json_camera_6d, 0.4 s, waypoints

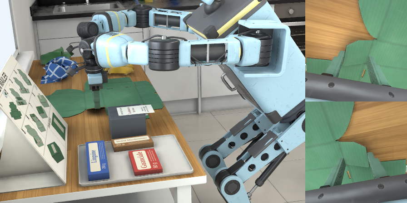R -261 -100 1934, 6 97 22, -17 -21 96, 50. L -204 1 1636, 2 90 43, -18 -41 89, 50. Base. Camera 570, -5 -94 -33
{"right": {"position": [-0.261, -0.100, 1.934], "rotation": [-0.983, 0.096, -0.153, -0.171, -0.208, 0.963], "gripper": 0.050}, "left": {"position": [-0.204, 0.001, 1.636], "rotation": [-0.984, 0.095, -0.154, -0.179, -0.415, 0.892], "gripper": 0.050}, "base": [0.000, 0.000, 0.000]}

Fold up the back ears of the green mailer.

{"right": {"position": [-0.262, -0.078, 1.949], "rotation": [-0.984, 0.092, -0.153, -0.164, -0.134, 0.977], "gripper": 0.050}, "left": {"position": [-0.202, 0.027, 1.637], "rotation": [-0.983, 0.099, -0.154, -0.183, -0.475, 0.861], "gripper": 0.050}, "base": [0.000, 0.000, 0.000]}
